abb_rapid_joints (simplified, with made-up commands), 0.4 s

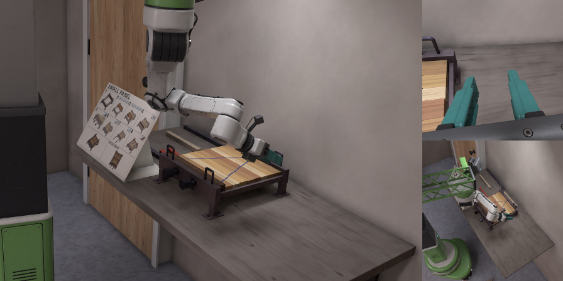R joints -78 53 126 141 15 -79 91, 707 -54 200, 86 0 -52, 16 -95 26, 42. Torso joints 599. Base. Camera -175 -1394 842, 41 84 -35, 91 -40 8
MoveAbsJ [-78.3,52.9,126.3,141.4,14.6,-79.3,90.9], v10, fine, tool0;
g_MoveTo 41.5;
Set_torso [599.2];
Set_base [0.0,0.0,0.0];

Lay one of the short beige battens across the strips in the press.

MoveAbsJ [-82.8,57.8,112.0,136.7,-11.6,-73.3,87.7], v200, fine, tool0;
g_MoveTo 32.5;
Set_base [0.2,0.1,0.0];
